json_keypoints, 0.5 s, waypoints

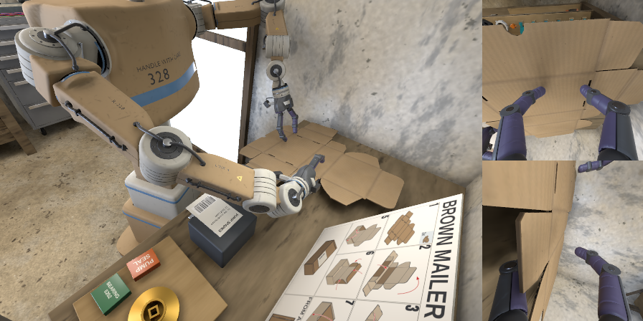R 606 -32 907, 34 91 -24, -8 28 96, 40, tips 0 -29 146, 0 28 147. L 485 160 884, 42 -15 -89, 35 94 0, 56, tips 0 37 146, 0 -36 147. Base. Camera 526 -590 1357, -22 73 -65, 94 34 7
{"right": {"points": [565.0, -141.5, 935.7, 608.0, -40.8, 878.2, 603.0, -23.8, 935.7], "thumb": [0.0, -29.0, 145.9], "index": [0.0, 27.7, 146.6]}, "left": {"points": [434.2, 178.6, 990.7, 498.2, 195.8, 883.6, 471.7, 124.3, 883.4], "thumb": [0.0, 36.8, 146.2], "index": [0.0, -36.0, 147.2]}, "base": [0.0, 0.0, 0.000]}

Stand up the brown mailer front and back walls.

{"right": {"points": [564.9, -141.4, 935.6, 607.9, -40.4, 879.1, 603.0, -24.0, 934.8], "thumb": [0.0, -26.9, 146.0], "index": [0.0, 27.6, 146.7]}, "left": {"points": [439.1, 175.5, 966.1, 507.9, 190.4, 861.7, 481.4, 119.0, 861.8], "thumb": [0.0, 37.1, 145.8], "index": [0.0, -35.8, 147.2]}, "base": [0.2, 0.1, 0.000]}
